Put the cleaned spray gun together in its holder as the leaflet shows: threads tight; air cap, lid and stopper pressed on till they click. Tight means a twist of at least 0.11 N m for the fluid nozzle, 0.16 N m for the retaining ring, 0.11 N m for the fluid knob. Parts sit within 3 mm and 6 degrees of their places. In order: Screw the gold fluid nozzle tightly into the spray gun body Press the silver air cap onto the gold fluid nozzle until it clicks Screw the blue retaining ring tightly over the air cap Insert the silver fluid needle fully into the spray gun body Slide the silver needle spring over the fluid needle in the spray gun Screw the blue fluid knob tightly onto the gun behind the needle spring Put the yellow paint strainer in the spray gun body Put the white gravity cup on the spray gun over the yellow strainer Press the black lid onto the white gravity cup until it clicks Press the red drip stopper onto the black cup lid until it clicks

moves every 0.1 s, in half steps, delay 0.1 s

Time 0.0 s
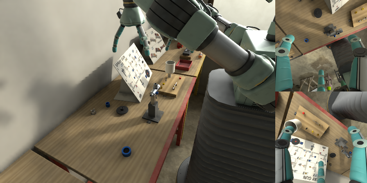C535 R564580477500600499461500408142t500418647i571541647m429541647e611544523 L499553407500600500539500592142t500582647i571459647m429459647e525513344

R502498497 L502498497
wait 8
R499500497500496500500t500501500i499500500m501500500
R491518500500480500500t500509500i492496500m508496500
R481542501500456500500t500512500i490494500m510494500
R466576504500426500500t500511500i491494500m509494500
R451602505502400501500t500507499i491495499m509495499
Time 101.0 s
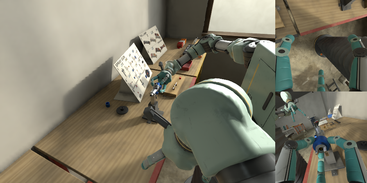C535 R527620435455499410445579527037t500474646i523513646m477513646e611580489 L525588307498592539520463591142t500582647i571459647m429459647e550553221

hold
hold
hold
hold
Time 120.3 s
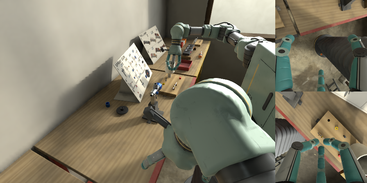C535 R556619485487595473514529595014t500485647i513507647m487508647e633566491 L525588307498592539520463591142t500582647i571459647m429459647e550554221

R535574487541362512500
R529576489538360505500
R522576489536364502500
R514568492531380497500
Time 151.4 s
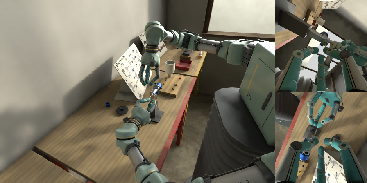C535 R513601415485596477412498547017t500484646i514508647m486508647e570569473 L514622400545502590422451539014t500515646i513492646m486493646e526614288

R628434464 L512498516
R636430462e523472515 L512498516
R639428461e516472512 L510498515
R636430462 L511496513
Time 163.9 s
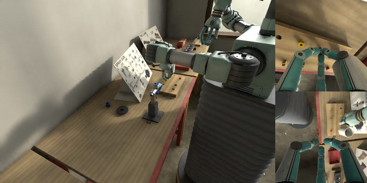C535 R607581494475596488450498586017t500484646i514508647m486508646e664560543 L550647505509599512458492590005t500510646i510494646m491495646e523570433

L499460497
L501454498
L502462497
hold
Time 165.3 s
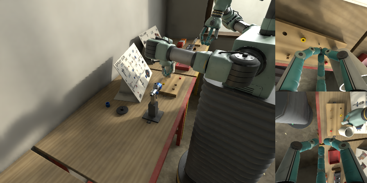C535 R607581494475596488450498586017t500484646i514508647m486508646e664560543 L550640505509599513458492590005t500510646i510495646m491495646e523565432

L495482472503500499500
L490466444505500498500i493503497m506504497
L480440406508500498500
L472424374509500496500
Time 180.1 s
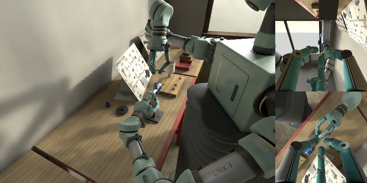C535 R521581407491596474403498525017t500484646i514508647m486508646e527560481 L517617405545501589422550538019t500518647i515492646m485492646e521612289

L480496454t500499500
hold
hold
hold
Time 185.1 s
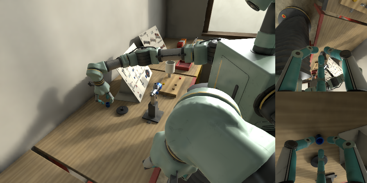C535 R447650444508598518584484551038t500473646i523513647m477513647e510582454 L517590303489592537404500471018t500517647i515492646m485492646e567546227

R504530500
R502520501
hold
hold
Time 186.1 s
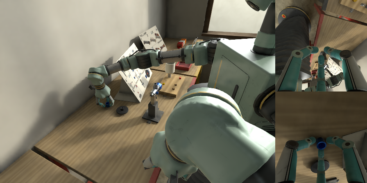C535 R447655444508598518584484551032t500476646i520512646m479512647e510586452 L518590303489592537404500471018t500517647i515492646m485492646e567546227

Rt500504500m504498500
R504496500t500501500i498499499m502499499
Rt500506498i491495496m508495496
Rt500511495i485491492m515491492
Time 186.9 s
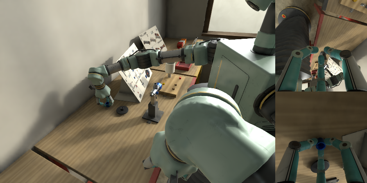C535 R447655444508598518584484551020t500481646i515508645m484509646e510585452 L518590303489592537404500471018t500517647i515492646m485492646e567546227

R504474500
R504466500
R504464500t500510496
R504470500
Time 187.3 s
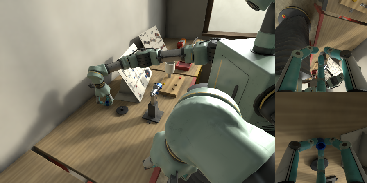C535 R447652444507598518584484552020t500481646i515508645m484509646e510584453 L518590303489592537404500471018t500517647i515492646m485492646e567546227

hold
Ri487494493
hold
Rt500509496i488494494m513494494
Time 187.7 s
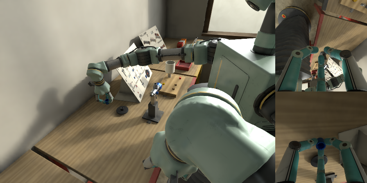C535 R448649444507598518584484552020t500481646i515508645m484509646e510582454 L518590303489592537404500471018t500517647i515492646m485492646e567546227

hold
R502492501498500499500 Lt500504500i504497501m497498501
R506468497488496500500t500508496 Lt500511500i509494501m491494501
R513440489475492500500 Li509495500
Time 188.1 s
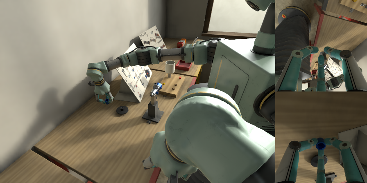C535 R448649444508598518584484552020t500481646i515508645m484509646e510582454 L518590303489592537404500471020t500518647i515491646m484491646e567546227

R536408465459486500500
R559388439444482501500
R579380416435478502500t500510496i487494494m514493493
R592380402429476504500i486494493e556504584 L503496504503496499500
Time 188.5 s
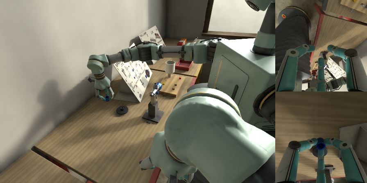C535 R451639439507600502581493558021t500481646i515508645m484509646e513577462 L517590303489592537404500471039t500528647i524486646m476486647e567546227

R598382395427476507500e556522575 L501492514512486495500
R600386391426476509500e554538563 L498486529524472486500
R603386390427476512500t500509496i487493494m514494493e551548552 L495480550543454473500
R604388389426478513500 L492472567557440463500
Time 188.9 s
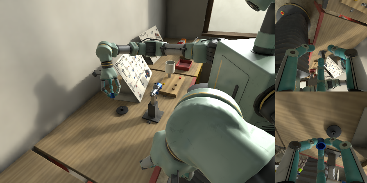C535 R464622424506594468574518565020t500482646i515509645m484509646e522579475 L517590305489591540406503466040t500528647i524486646m476486647e567547227

R605390387427480516500 L491468577567432450500
R605392387426482518500t500508496i488494494m513494494 L491466582572432442500
R603394386426482521500m512494494 L490466584574434434500
R603394386425484522500 L489466585574440429500
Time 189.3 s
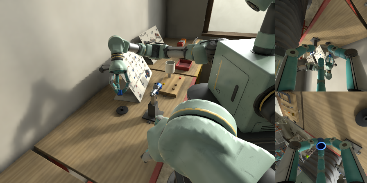C535 R479605406504577437564547561021t500482646i515509646m484510646e529587481 L516585316490577563424535445040t500528647i524486646m476486647e567551226

R604394384424486524500t500507497 L489466585573446424500
R604394384426490525500 L489466585573452419500e470532508
R604394384425492527500e512612442 L490468586571460414500
R602398385427494528500 L489468588572466410500
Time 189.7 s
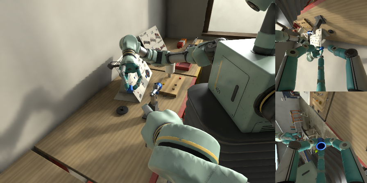C535 R493589388502550413552573544021t500481646i515509646m484509646e533600479 L514580329493552585462578449040t500528647i524486646m476486647e564556226

R589410399435496525500 L489470588571474407500
R573426419447498521500 L489470585568482408500
R549448450464498512500 L490474575558490418500
R529470473 L491478561547496432500
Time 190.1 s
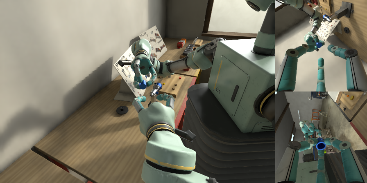C535 R507575372500519402540590518021t500481646i515509646m484509646e534615469 L512575343495521598510597480040t500528647i524486646m476486647e557562229

L495484541532498456500
hold
hold
hold
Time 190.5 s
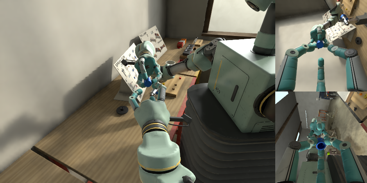C535 R510571369500511401538592510021t500481646i515509646m484509646e534618466 L511572350497501600538592500040t500528647i524486646m476486647e550571232

hold
hold
L502498501500500500500
hold
R502498501
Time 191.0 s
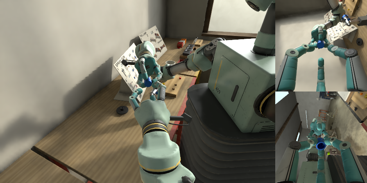C535 R510571369500510401538592510021t500481646i515509646m484509646e534619466 L511571351496500600539592502040t500528647i524486646m476486647e550572232

hold
R502498501
Ri487495493
hold
R502498501
Rt500508496m513494493
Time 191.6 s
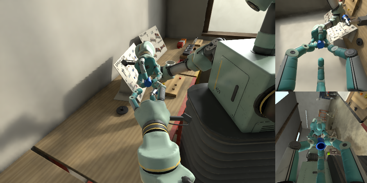C535 R510571369500510401538592510021t500481646i515509645m484509646e534619466 L511571351496500600539592502040t500528647i524486646m476486647e550572232

hold
Rt500509496i487493493m515493493 L503496511
Rt500510496i486493493 L502496529
Rt500510495i485492492m516492492 L502496545
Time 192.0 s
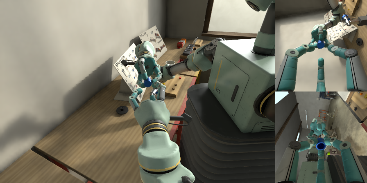C535 R510571369500510401538592510020t500481645i515509645m484509646e534619466 L511571351496500600539592502040t500528647i524486646m476486647e550572232

L502496554
Rt500510496m516493492 L502496554
Rt500509496i485493492 L502496549
L503496543
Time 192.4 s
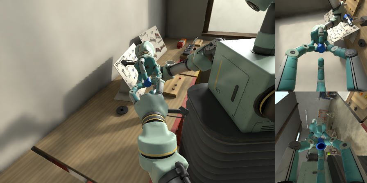C535 R510571369500510401539592510020t500482645i515509645m484509646e534619466 L511571358497500600539592501040t500528647i524486646m476486647e545572236

L504496534
L504496525
hold
Ri486493493m515493492
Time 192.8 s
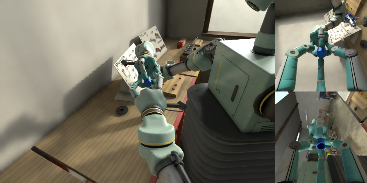C535 R510571369500510401538592510020t500482645i515509645m484509646e534619466 L511571363497500600539592501040t500528647i524486646m476486647e540571239

L503498504
hold
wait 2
Lt500494499i493504500m505503499
Li492504500
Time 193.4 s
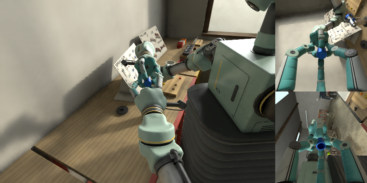C535 R510571369500510401538592510020t500482645i515509645m484509646e534619466 L511571364496500600539592501040t500528647i524486646m476486647e539571240

Lt500494500i496502500m505503500
Lt500496500i496502500m504503500
Lt500501500i499500500m500501500
Lt500496498i493504497m506504497
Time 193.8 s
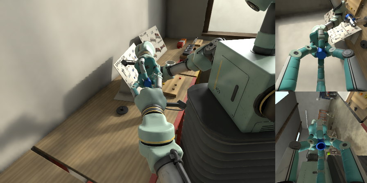C535 R510571369500510401538592510020t500482645i515509645m484509646e534619466 L511571364496500600539592501025t500521647i518490647m482489647e539571240

Lt500497500i499501500m502501500
Lt500495498i494503497m507504497
Lt500490496i487507493m514508493
Lt500487494i482510490m518510490
Lt500489495i484509491m516509491
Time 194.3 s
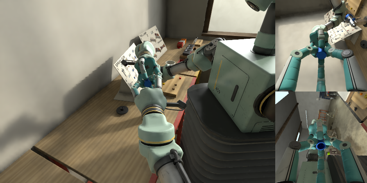C535 R510571369500510401538592510020t500482645i515509645m484509646e534619466 L511571364496500600539592501020t500519646i515491645m484491646e539571240

Li485508492m515508492
Lt500490495i486507493m515507492
Lt500491496i487507493m514507493
hold
Li487506493
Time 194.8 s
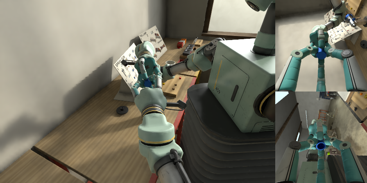C535 R510571369500510401538592510021t500481646i515509646m483510646e534619466 L511571364496500600539592501020t500518645i515491645m484491646e539571240

hold
Rt500504498i493497497m508497497
R503498502t500501500i499500500m501500500
R503498504t500499500i501501500m499501500
Rt500498500i502501500m498501500
R503496515t500496499i503502499m497502499
R504494530t500495500i505503500m496502500
R504492550i505503501
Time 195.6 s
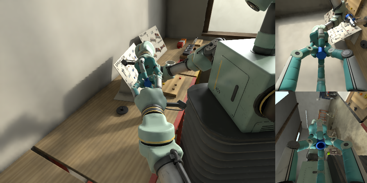C535 R510571370500510401538592510028t500478645i518511645m481511646e534619466 L511571364496500600539592501020t500518645i515491645m484491646e539571240

R503492564t500497501i504502501m497502501
R504492562 Li487506494m514506493
R503492543i502501500
hold
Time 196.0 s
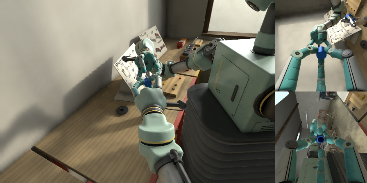C535 R510571378500510401539592510036t500474646i522513646m477513647e538618472 L511571364496500600539592501020t500518645i515491646m484491646e539571240

Rt500499500
Lt500492496m513506493
hold
Li487506494m513506494
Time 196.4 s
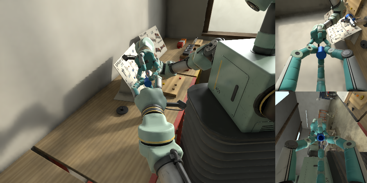C535 R510570380500510401539592510038t500473646i523514646m477513647e539617473 L510571364496500600539592501020t500518645i515491646m484491646e539571240

R504502509506502501500 L502508508500504488500i486506493m513506493
R504508525520502502500 L502528522501510470500t500491496m514507493
R508520546538504501500 L499558543498518442500i485507492
R509530569557506500500 L498586565495524412500
